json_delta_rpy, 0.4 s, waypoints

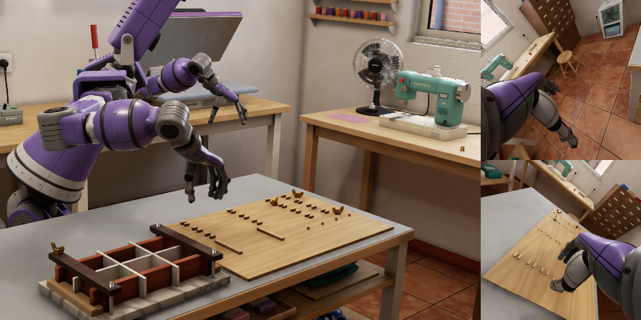R 320 -538 126, 0 0 -100, 81 58 0, 48, tips 15 16 125, 21 78 126, 4 79 125, -12 79 122. L 455 302 121, 0 0 -100, -100 0 0, 96, tips 15 12 123, 21 -106 124, 4 -106 125, -13 -107 122. Base. Camera 218 -2100 654, 12 96 -27, 99 -11 4

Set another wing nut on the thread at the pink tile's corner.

{"right": {"position": {"x": 144.9, "y": 68.8, "z": -24.0}, "rotation": {"roll": 0.3, "pitch": -0.2, "yaw": -7.3}, "thumb": {"thumb_x": 0.1, "thumb_y": -0.3, "thumb_z": 0.0}, "index": {"index_x": 0.0, "index_y": 0.3, "index_z": 0.0}, "middle": {"middle_x": 0.0, "middle_y": 0.2, "middle_z": 0.0}, "ring": {"ring_x": 0.0, "ring_y": 0.3, "ring_z": 0.0}}, "left": {"position": {"x": 0.3, "y": -0.1, "z": -0.2}}, "base": {"forward": -0.1, "left": -0.1, "turn_left": 0.0}}
